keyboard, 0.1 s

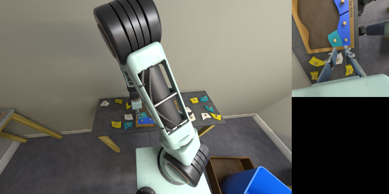R -61 651 363, 1 100 -5, 19 -6 -98, 28. Base. Camera 741, 0 78 62, 100 0 0

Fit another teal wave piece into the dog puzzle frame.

> a18 s12
